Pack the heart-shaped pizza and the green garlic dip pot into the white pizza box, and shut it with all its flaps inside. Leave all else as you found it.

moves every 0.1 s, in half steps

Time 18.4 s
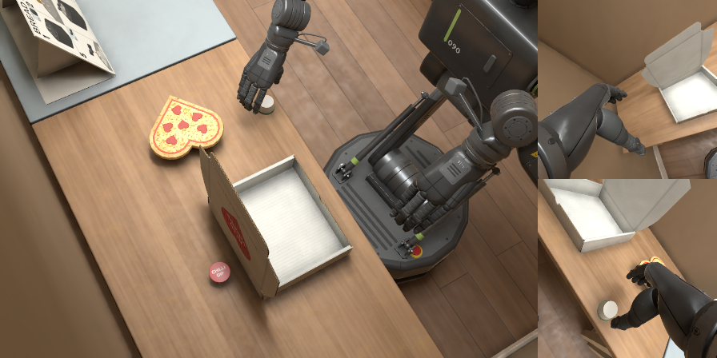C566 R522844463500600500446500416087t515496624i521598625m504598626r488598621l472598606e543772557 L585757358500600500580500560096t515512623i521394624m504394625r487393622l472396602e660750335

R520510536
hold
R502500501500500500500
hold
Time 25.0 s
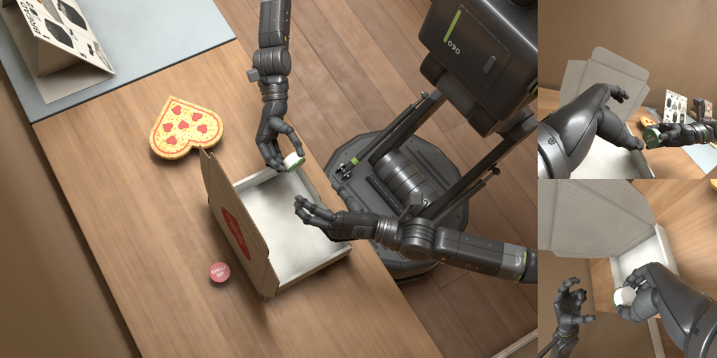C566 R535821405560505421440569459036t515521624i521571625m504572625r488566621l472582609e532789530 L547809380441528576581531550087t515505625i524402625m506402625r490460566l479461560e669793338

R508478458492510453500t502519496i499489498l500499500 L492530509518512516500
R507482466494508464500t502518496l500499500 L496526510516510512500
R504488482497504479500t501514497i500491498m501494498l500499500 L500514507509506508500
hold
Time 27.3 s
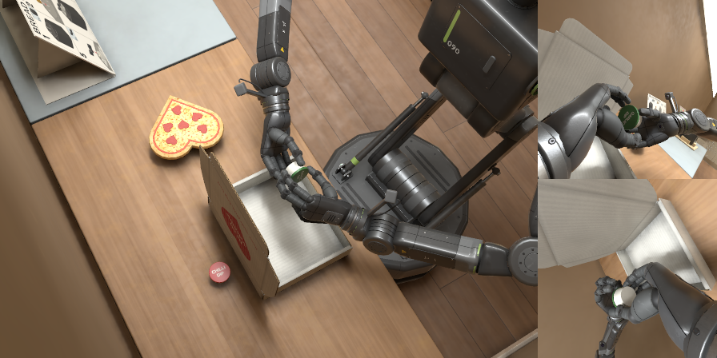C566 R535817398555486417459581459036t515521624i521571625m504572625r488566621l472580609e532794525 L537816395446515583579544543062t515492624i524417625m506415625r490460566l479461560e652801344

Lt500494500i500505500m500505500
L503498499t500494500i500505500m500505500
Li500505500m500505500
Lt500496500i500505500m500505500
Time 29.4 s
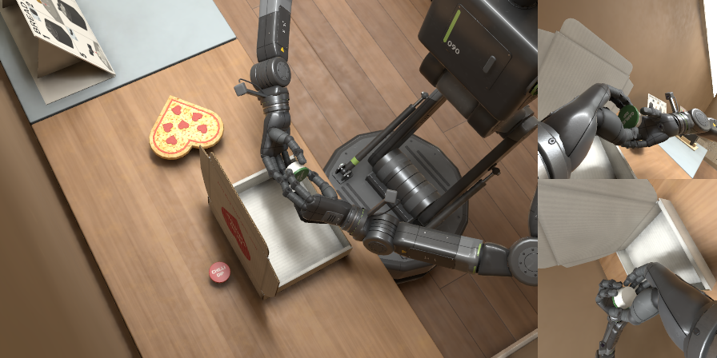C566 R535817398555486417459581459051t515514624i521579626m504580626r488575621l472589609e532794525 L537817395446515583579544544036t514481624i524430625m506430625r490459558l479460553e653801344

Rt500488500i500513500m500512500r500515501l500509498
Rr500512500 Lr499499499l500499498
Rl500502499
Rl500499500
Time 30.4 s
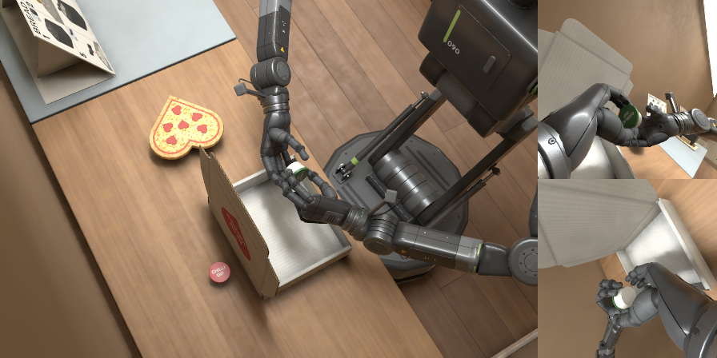C566 R535817398555486417459581459071t515503624i521590626m504589626r488590622l473588609e532794525 L537816395446515583579544544036t514481624i524430625m506430625r490458556l478459551e653801344

R465514556506508494500 L508496491497498501500
R460524565516520486500 L521496470494498499500
R462534566524530477500e498444548 L524502461485496493500
R466538562530538471500e495434539 L515514469472492485500
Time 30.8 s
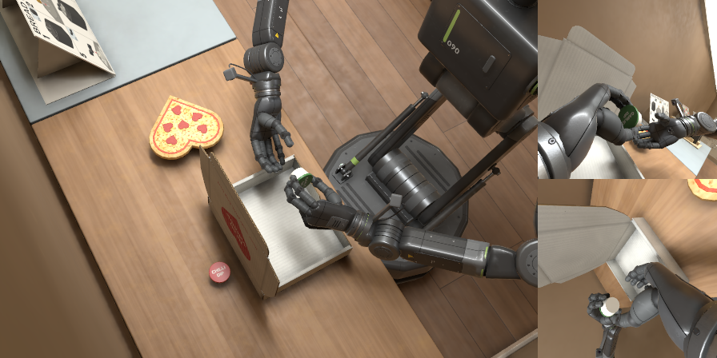C566 R527822410543489411462588471071t515503624i521590626m504589626r488590622l473588609e533789535 L540817390445519581579545543036t514481624i524430625m506430625r490458556l478459551e656798342

R468538560530544471500 L503524483462490478500
R469538561527546472500e508468536 L501528487458492476500
R468536563524546473500e516490536 L503528488456494475500
R469538568524550473500 L505528484455494474500
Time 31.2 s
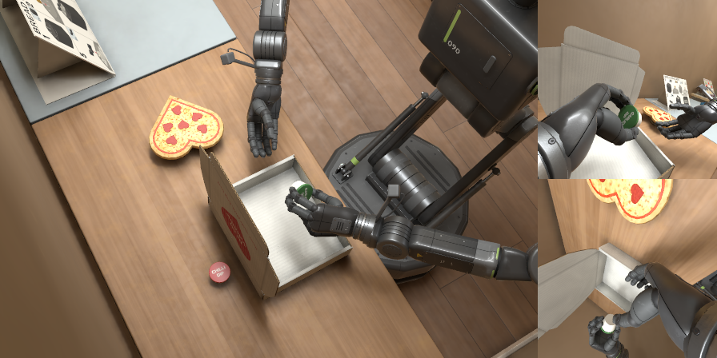C566 R519830422513501401476597498071t515503624i521590626m504589626r488590622l473588609e535781542 L540824387446549568583543535036t514481624i524430625m506430625r490458556l478459551e659796341

R467536572523554474500 L508528484453496473500
R467536576520558475500 L514528481451500472500
R468534579519560477500 L516526477452502470500
R470532583515562479500 L519526477453504469500
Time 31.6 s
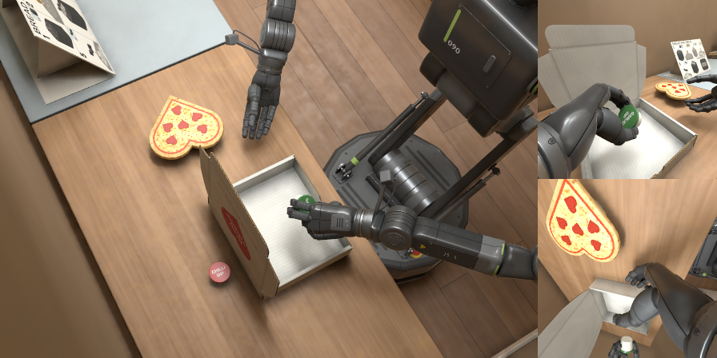C566 R511839437477517404496598518071t515503624i521590626m504589626r488590622l473588609e539781549 L543831382457577547590536523036t514481624i524430625m506430625r490458556l478459551e659792339

R470530583513564482500 L524526477455506467500
R473526582511562486500 L525522478456508468500
R476522577508558486500 L528520477457510466500
R482518564506548490500 L529518476460512466500
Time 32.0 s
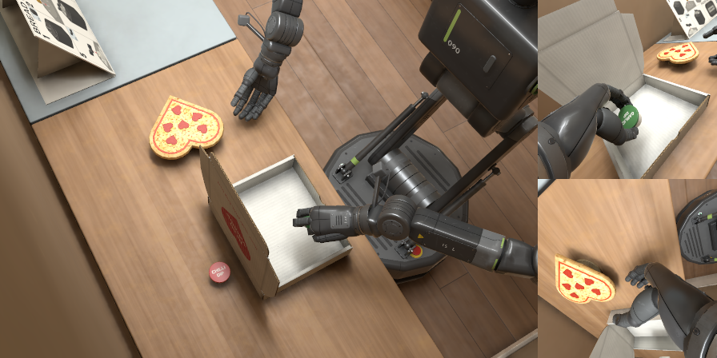C566 R504845454442528423516596523071t515503624i521590626m504589626r488590622l473588609e543781554 L548837376479595521598520509036t514481624i524430625m506430625r490458556l478459551e654783337

R488512546504536493500 L529514476465512466500
R493506526501520498500 L526510481472510473500
R498500511500508500500 L520506487479508480500
L512502491489506488500
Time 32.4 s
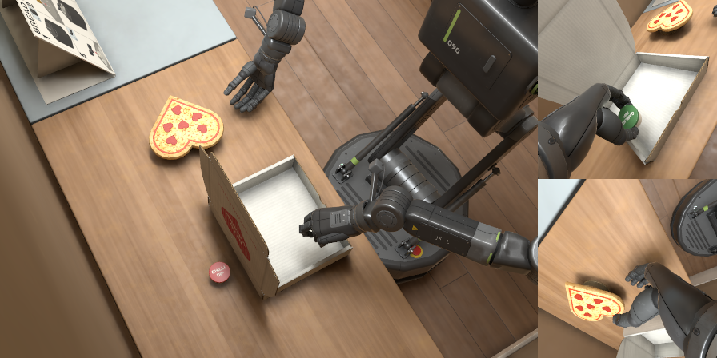C566 R501847461431531434522595521071t515503624i521590626m504589626r488590622l473588609e544781555 L554840372498600502600502500036t514481624i524430625m506430625r490458556l478459551e649776337

hold
L503498499
hold
Lt503479495m500510497r500499499
hold
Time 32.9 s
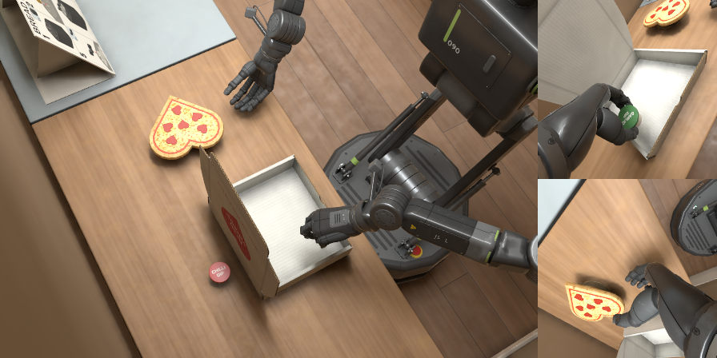C566 R501847461431531434522595521071t515503624i521590626m504589626r488590622l473588609e544781555 L554840371500600500600500499036t514481624i524430625m506430625r490458556l478459551e648776337

hold
R504498498
hold
hold
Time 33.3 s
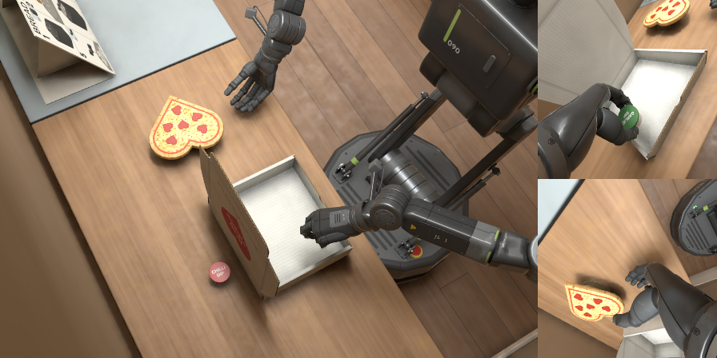C566 R502847461431531434522595521071t515503624i521590626m504589626r488590622l473588609e544781555 L554840371500600500600500499036t515481624i524429625m506430625r490457556l478459551e648776337

hold
L501524498
L498548496500498500500
L499566497
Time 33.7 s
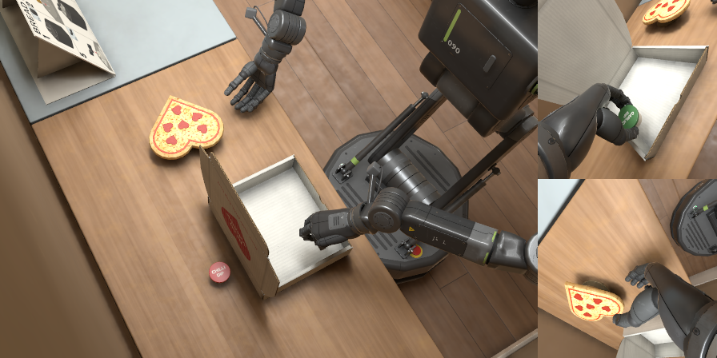C566 R502847461431531434522595521071t515503624i521590626m504589626r488590622l473588609e544781555 L554845371500600500600500499036t515481624i524429625m506430625r490457556l478459551e648778338

L499562497
L503556499
L503546499
L503536499
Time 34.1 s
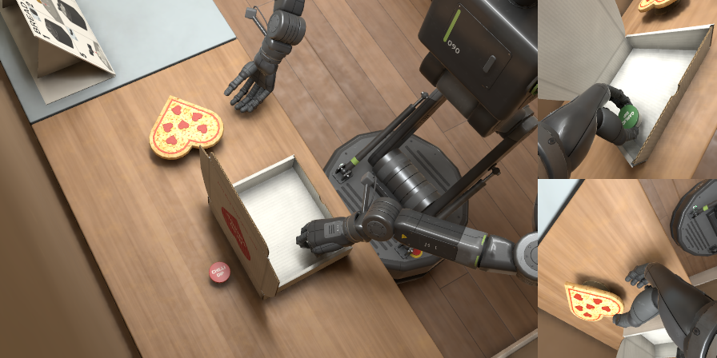C566 R502847461431531434523595521071t515503624i521590626m504589626r488590622l473588609e544781555 L554856370501600500600499499036t515481624i524429625m506430625r490457556l478459551e647785340

L502528501
L502514501
hold
hold
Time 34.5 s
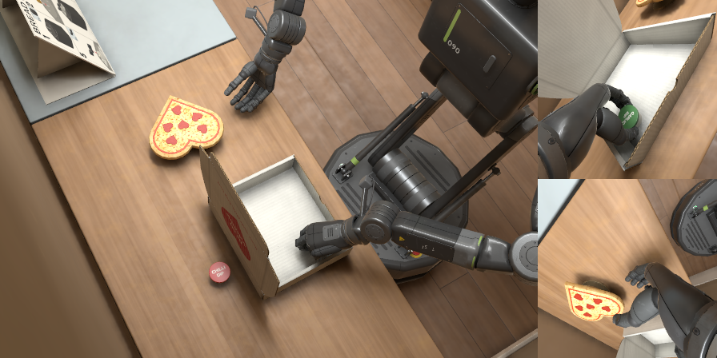C566 R502847461431531434522595521071t515503624i521590626m504589626r488590622l473588609e543781555 L554860371500600500600500500036t515481624i524429625m506430625r490457556l478459551e647787340

L503500499
hold
hold
L504500498
hold
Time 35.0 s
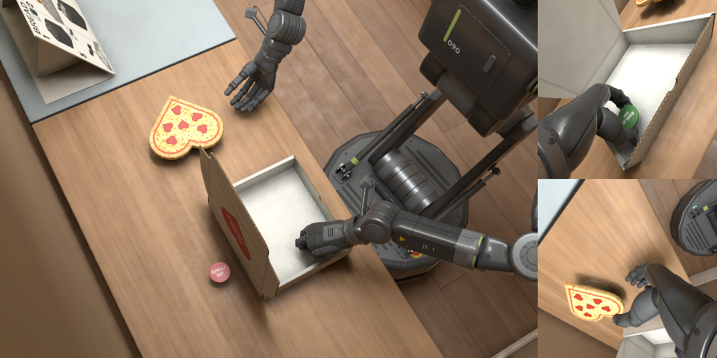C566 R502847461431531434522595521071t515503624i521590626m504589626r488590622l473588609e543781555 L554860370500600500600500499036t515481624i524429625m506430625r490457556l478459551e647787340

hold
L501500498
hold
Rt500503500i500498500m500497500r500497500l499500500 Lt501484497i498510498m500508498
Rt500508500i500492500m500492500r500492500l499494500 Lt500495499i499503499m500503499
Rt500512500i500488500m500488500r500488500l499491500 Lt500501500i500499500m500499500
Rt500511500i500489500m500488500r500488500 Lt500501500
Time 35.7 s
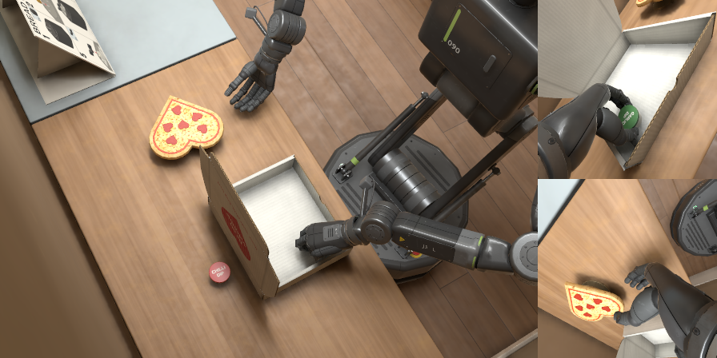C566 R502847461431531434522595521056t515510625i521582626m504582626r488583622l473581610e543781555 L554860370500600500600500500038t515482624i523429625m506429625r490457556l478459551e647787340

Rt500511500i500490500m500494500r500493500l500493499 L503500499t500501500i500498500m500498500
Rt500503500i500495500m500494500r500495500l500497499 Lt500501500i500498500m500497500
Rt500503500i500496500r500497500l500497500 Lt500505500i500493500m500493500r500501501l500501501
Rt500499500m500499500l500499500 Lt500509500i500489500m500489500r500501502l501503503
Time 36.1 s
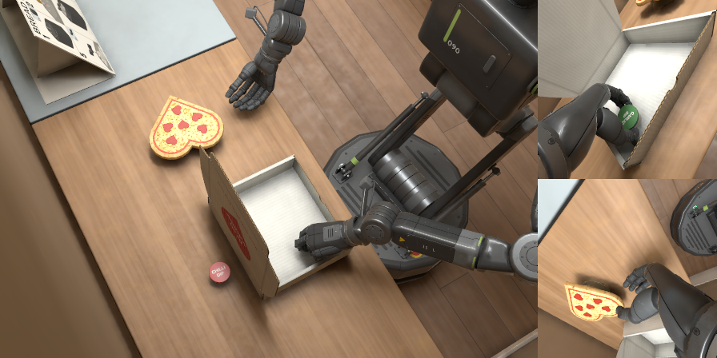C566 R502847461431531434522595521039t515519625i521573626m504573626r488574622l472575609e544781555 L554860370500600500600500500044t515484624i524425625m506425625r490457556l478459551e647787340

Rt500507499i500495499m500498499 Lt500506500r500502506l501502505
Rt500502500i499500500m500500499 Lr500501504
Rt500505499i500498499m500498499 Lr500503504
Rt500499500i500502500m500500501 Lr500502503l500499503
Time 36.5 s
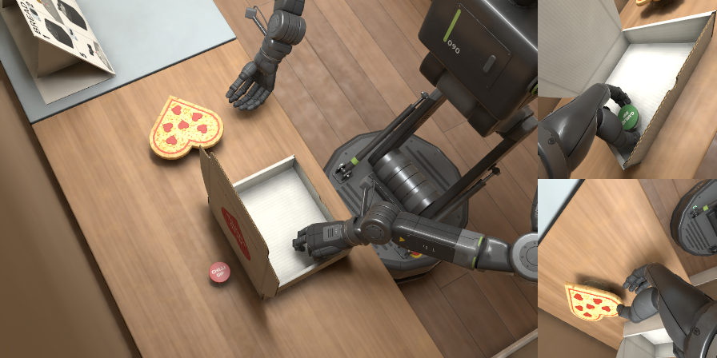C566 R502847461431531434522595521034t515522624i521571625m504572625r488573622l472574609e544781555 L554860370500600500600500500059t515491624i524416625m506416625r490460561l479461556e647787340

Rm500500501 Lr500501503
Lr500500502l500500503
L502494501r500500502
L502468501r500499501
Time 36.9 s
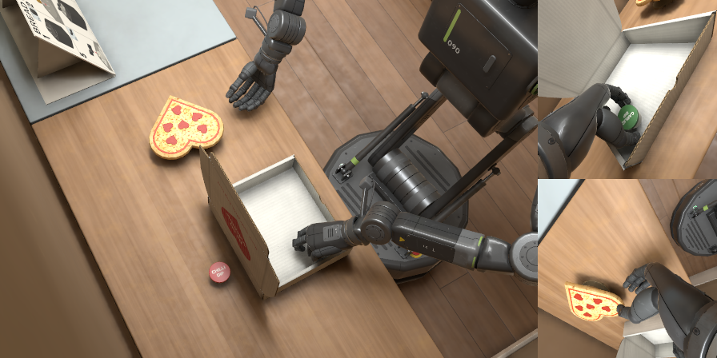C566 R502847461431531434522595521035t515522624i521572625m504572626r488573622l472574609e543781555 L554860370500600500600500500059t515491624i524416625m506416625r490461565l478461559e647787340

L501438498r500499501e505464489
L501414498r500499501e507450485
L503406499e506450487
L502400501501500503500e510450487
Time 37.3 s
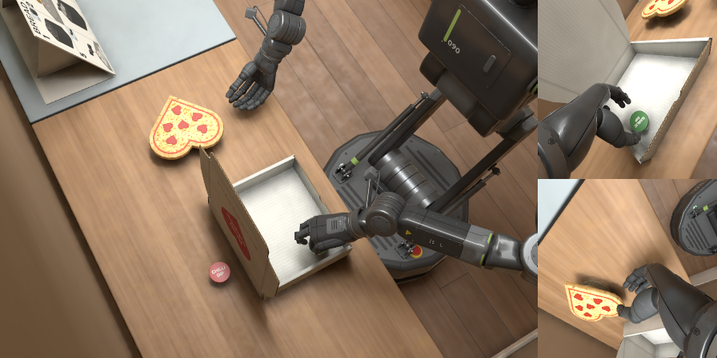C566 R502847461431531434522595521035t515522624i521572625m504572626r488573622l472574609e544781555 L554846370500600500600500500059t515491624i524416625m506416625r490460566l478461559e648779338

L499398497500498504500e512452489
L497390493498494511500e516454489
L497384493498492515500e521454489
L496380491498490518500
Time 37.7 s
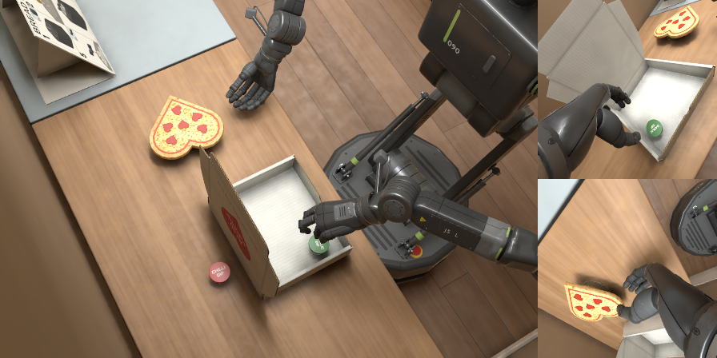C566 R502847461431531434523595521035t515522624i521572625m504572626r488573622l472574609e543781555 L553824369493600499600507503059t515491624i524416625m506416625r490460566l478461559e651770336

L495380492500490519500
L495380490500490519500
L495380492497490520500
L495382492497490520500e513456498
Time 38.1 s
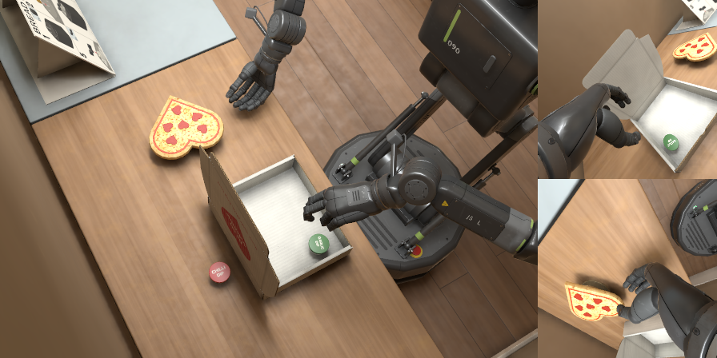C566 R502847461431531434522595521035t515522624i521572625m504572626r488573622l472574609e544781555 L551800368480598497598520510059t515491624i524416625m506416625r490460566l478461559e655762335

L495382492497488520500
L494384491498490518500
L495392492498490518500
L497410493498492515500
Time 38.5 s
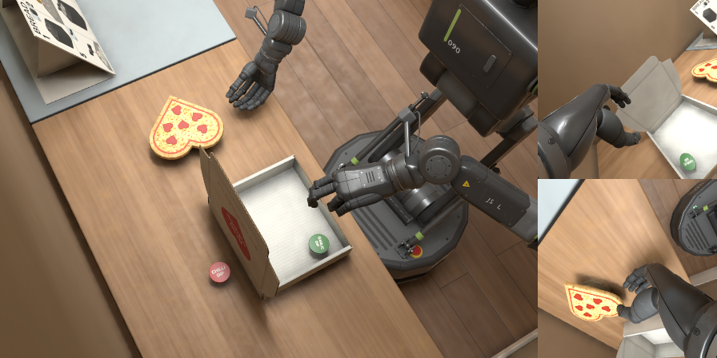C566 R502847461431531434522595521035t515522624i521572625m504572626r488573622l472574609e544781555 L549778366468595494593532516059t515491624i524416625m506416625r490460566l478461559e656754335

L499430494500494512500
L499462497
L499484497501498503500
hold
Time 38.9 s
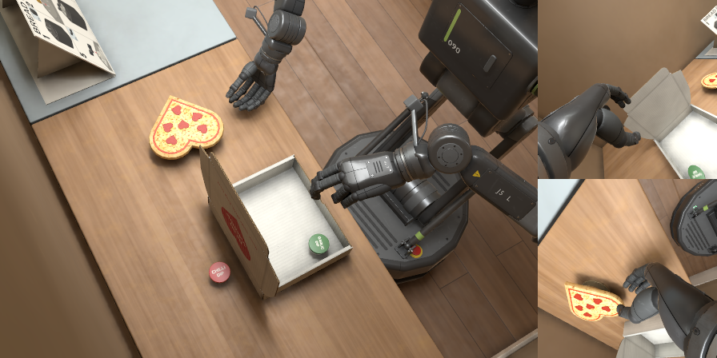C566 R502847461431531434522595521035t515522624i521572625m504572626r488573622l472574609e544781555 L548768366464593493591537519059t515491624i524416625m506416625r490460566l478461559e655752335

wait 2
Li500499500
Lt500505501i500494501m500496501r500501505l501501501
Lt500513501i498489501m499489501r499499525l502503513
Lt500518499i498483499m498482500r496474550l499491538
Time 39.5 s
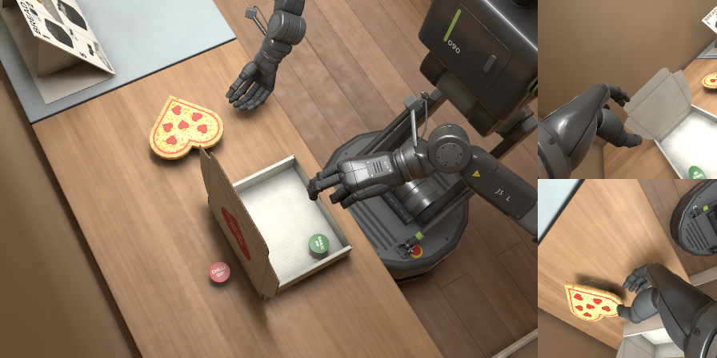C566 R502847461431531434522595521035t515522624i521572625m504572626r488573622l472574609e544781555 L548768365463593493591537519077t515500625i523407626m506409626r490462583l480464568e655752335

Lt500516498i498485498m498482499r496443549l493459547
Lr498442528l491435528
Lr501459505l494447505
Ll499473493
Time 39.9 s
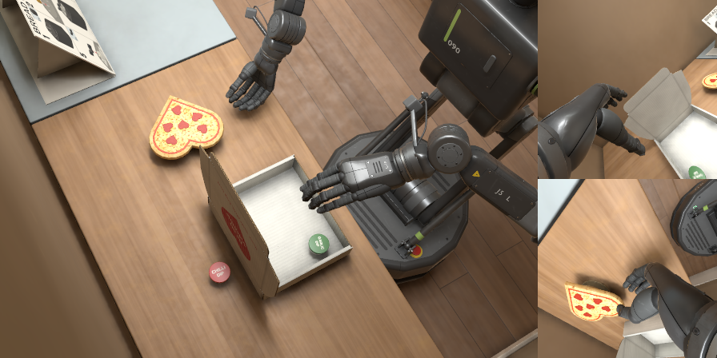C566 R502847461431531434522595521035t515522624i521572625m504572626r488573622l472574609e544781555 L548768365463593493591537519096t515512623i521394624m504394625r487399623l471401605e655752335

Lr500492498l501491495
Lr500496499
R501498498e505512503
Re510522504 Le504492500
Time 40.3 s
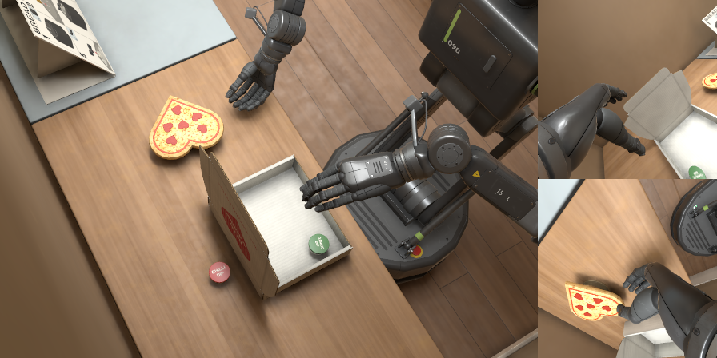C566 R502847461431531434522595521035t515522624i521572625m504572626r488573622l472574609e544782555 L548769365463593493591537519096t515512623i521394624m504394625r488393621l473399604e655752335

Re515530507 Ll499497498
Re516530505
Re517532506
Re520536505
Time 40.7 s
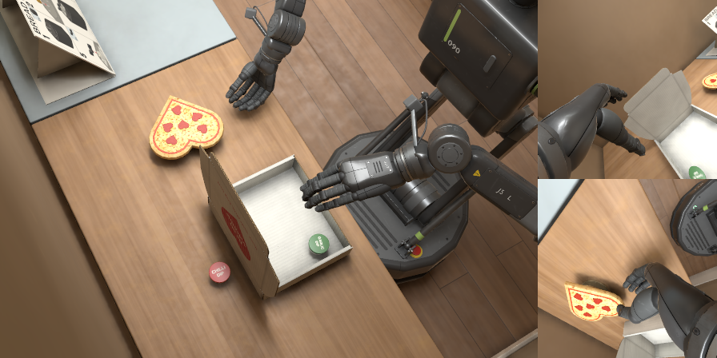C566 R502847461431531434523595521035t515522624i521572625m504572626r488573622l472574609e547788557 L548768365463593493591537519096t515512623i521394624m504394625r488393621l473399604e656751336

Re523542505 L503500499
Re525544501
Re528548501
Re532554498
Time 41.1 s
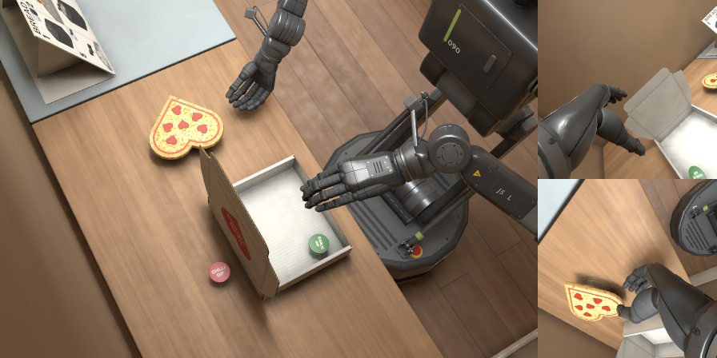C566 R502847461431531434523595521035t515522624i521572625m504572626r488573622l472574609e552796557 L548768365463593493591537519096t515512623i521394624m504394625r488393621l473399604e656751336

R503498499e536560494
Re540564489
Re544568483
Re548574476
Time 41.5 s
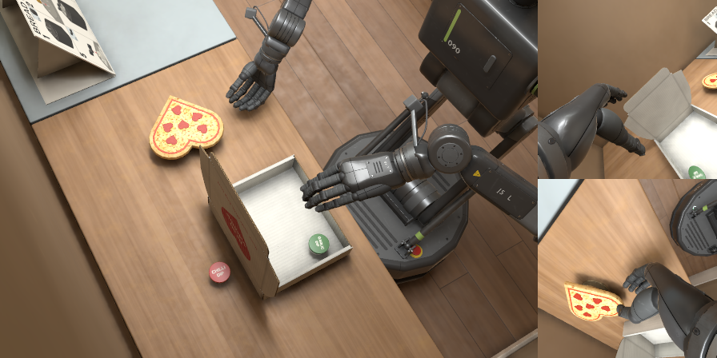C566 R502847461431531434523595521035t515522624i521572625m504572626r488573622l472574609e559809555 L548768365463593493591537519096t515512623i521394624m504394625r488393621l473399604e656751336

Re552574469
R500498500e545564469
Re527538479
hold
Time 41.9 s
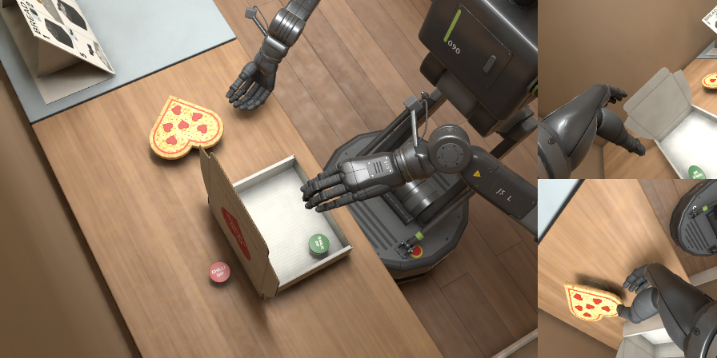C566 R502847461431531434523595521035t515522624i521572625m504572626r488573622l472574609e568821550 L548769365463593493591537519096t515512623i521394624m504394625r488393621l473399604e656751336

hold
hold
R490510489 Lt500497501i500502501m500503500r500503500l499504502
R479522480 Lt500492501i500508501m500509500r500509500l500508504
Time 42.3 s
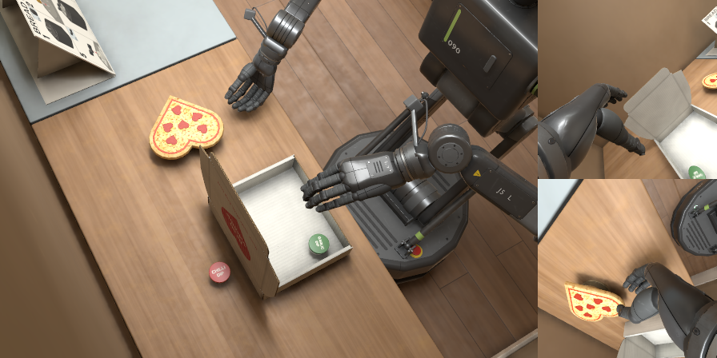C566 R500848460431531434522595521035t515522624i521572625m504572626r488573622l472574609e568821549 L548768365463593493591537519096t515511623i521396625m504395625r488395621l473403606e656751336

R472528473 Lt500489501i500511501m500512500r500512500l500512504
R472524473 Lt500488500i500513500m500512500r500512500l500512502
R474514474 Lt500488500i500511500m500512500r500512500l500507501
R477508476 Lt500488500i500511500m500512500r500512500l500505500
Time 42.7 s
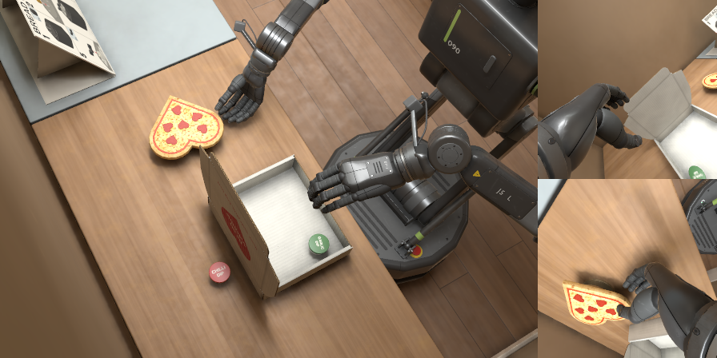C566 R494853455431531434522595521035t515522624i521572625m504572626r488573622l472574609e565824543 L548769365463593493591537519068t515495624i521412625m504411625r488411621l473415609e656751336

R477502476 Lt500497500i500501500m500503500r500506500l500499500
R477502476 Lt501492500i500503500m500501500r500505500l499500500
R475500475 Lt500498500i500502500m500502500r500502500l500501500
R477500476 Lt500495500i500504500m500505500r500504500
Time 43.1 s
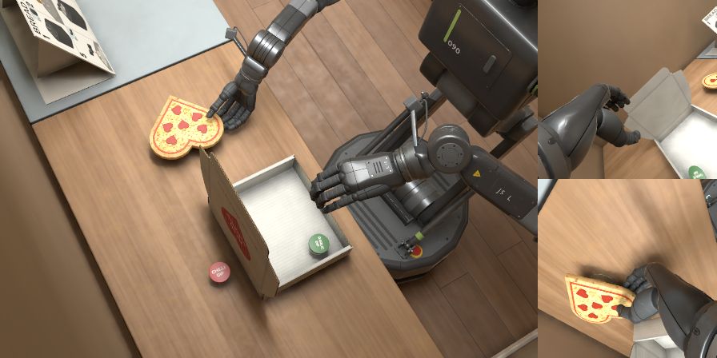C566 R489854450431531434522595521035t515522624i521572625m504572626r488573622l472574609e562825536 L548769365463593493591537519057t515489624i521416626m504416625r488417621l472417609e656751336

R485498486 Li500505500m500505500
Lt500494500i500503500m500501500
Lt501486498i500507499m500503499
Lt500497500i500502500m500502500
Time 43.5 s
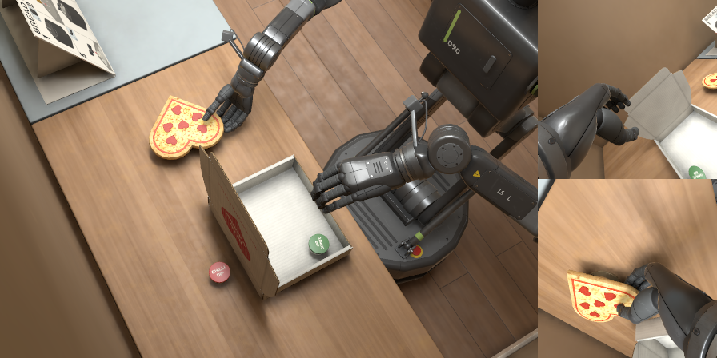C566 R488854449431531434522595521035t515522624i521572625m504572626r488573622l472574609e560826534 L548769365463593493591537519043t516479624i521423625m504420625r488420621l473417609e656751336

Lt500504500i500499500m500501500
hold
hold
L502496501
hold
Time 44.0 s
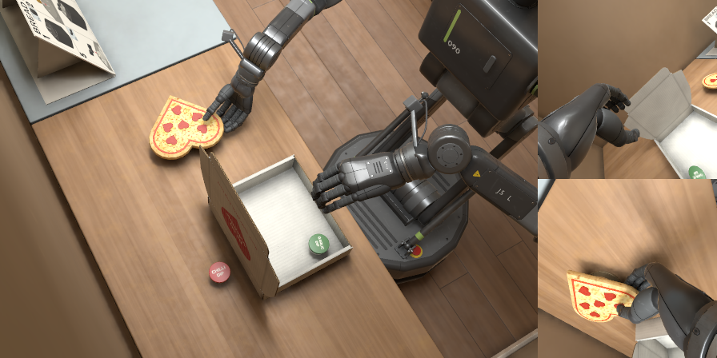C566 R488854449431531434522595521035t515522624i521572625m504572626r488573622l472574609e560826534 L548769365463593493591537519050t515485624i521420625m504420625r488420621l473417609e656751336

hold
hold
Rt500502500i500498500m500496499r500497500l500497500
Rt500504500i500496500m500494499r500495500l500495500
Rr500495500l500495500
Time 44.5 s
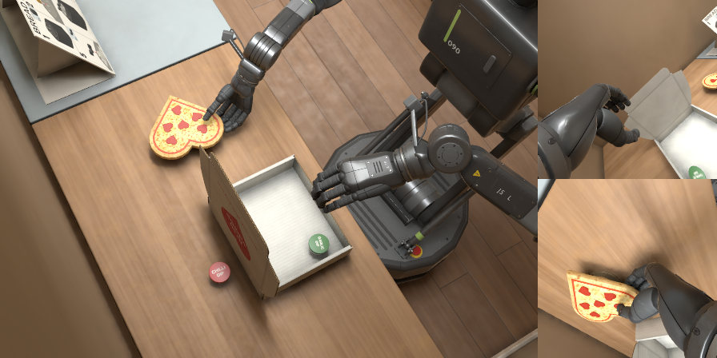C566 R488854449431531434522595521031t515523624i521570625m504569625r488571622l472572609e560826534 L548768365463593493591537519050t515486624i521420625m504420625r488420621l473417609e656751336

Rt500504500i500496500m500495500r500495500l500495500
Rt500503500i500496500m500496500r500495500l500495500
Rt500503500i500496500m500496500r500495500l500495500
Rt500503500i500496500m500496500r500495500l500495500
